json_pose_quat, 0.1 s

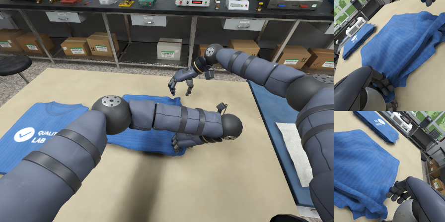R 636 -136 83, 1 3 -100, 23 97 4, 48, tips 15 16 125, 21 78 126, 4 78 126, -13 79 122, -28 80 109. L 404 -115 17, 1 3 -100, -43 -90 -3, 17, tips 15 -32 124, 21 -64 125, 4 -64 125, -13 -63 122, -28 -65 109. Base. Head -7 49. Camera 128 -9 546, 66 -8 -75, -12 -99 0
{"right": {"position": [0.636, -0.136, 0.083], "rotation": [0.002, 0.114, 0.993, 0.018], "gripper": 0.048, "thumb": [0.015, 0.016, 0.125], "index": [0.021, 0.078, 0.126], "middle": [0.004, 0.078, 0.126], "ring": [-0.013, 0.079, 0.122], "little": [-0.028, 0.080, 0.109]}, "left": {"position": [0.404, -0.115, 0.017], "rotation": [0.016, -0.976, 0.219, -0.002], "gripper": 0.017, "thumb": [0.015, -0.032, 0.124], "index": [0.021, -0.064, 0.125], "middle": [0.004, -0.064, 0.125], "ring": [-0.013, -0.063, 0.122], "little": [-0.028, -0.065, 0.109]}, "base": [0.000, 0.000, 0.000], "head": [-0.121, 0.850]}

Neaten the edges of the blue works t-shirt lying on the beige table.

{"right": {"thumb": [0.015, 0.015, 0.125], "middle": [0.004, 0.079, 0.125]}, "left": {"position": [0.404, -0.114, 0.016], "rotation": [0.018, -0.975, 0.219, -0.004], "gripper": 0.000, "thumb": [0.018, -0.058, 0.113], "index": [0.020, -0.050, 0.120], "middle": [0.004, -0.057, 0.122], "ring": [-0.013, -0.060, 0.122], "little": [-0.028, -0.062, 0.109]}, "head": [-0.119, 0.850]}
